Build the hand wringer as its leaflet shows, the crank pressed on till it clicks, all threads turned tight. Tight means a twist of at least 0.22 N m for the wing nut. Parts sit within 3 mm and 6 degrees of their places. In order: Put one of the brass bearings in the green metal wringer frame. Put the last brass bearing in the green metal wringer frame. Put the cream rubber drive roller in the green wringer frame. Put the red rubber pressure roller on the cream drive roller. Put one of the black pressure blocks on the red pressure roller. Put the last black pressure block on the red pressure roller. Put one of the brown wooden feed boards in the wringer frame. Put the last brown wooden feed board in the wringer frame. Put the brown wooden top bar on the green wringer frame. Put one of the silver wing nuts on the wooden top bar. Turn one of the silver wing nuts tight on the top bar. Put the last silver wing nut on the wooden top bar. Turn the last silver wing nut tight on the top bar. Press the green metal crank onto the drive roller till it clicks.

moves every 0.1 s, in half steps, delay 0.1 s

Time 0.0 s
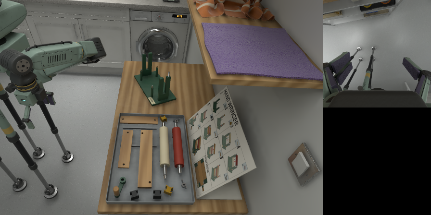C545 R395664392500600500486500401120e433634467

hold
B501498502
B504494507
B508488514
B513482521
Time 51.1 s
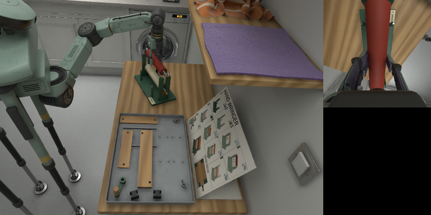C545 R504672511500600500410500457043e418639511

R499502501
R500504500
R499504499
R499504499
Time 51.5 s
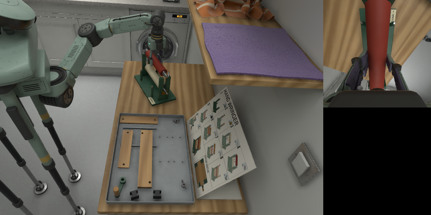C545 R504674511500600500410500456043e418640511

R500504500
R500504500
R499502499
R499502499
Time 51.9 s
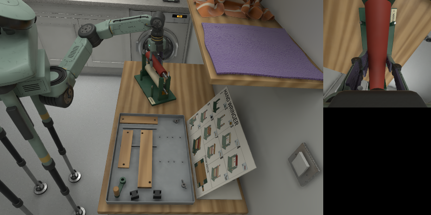C545 R504676511500600500410500456043e417641512

hold
R500496500
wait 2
R500504500
R499516499
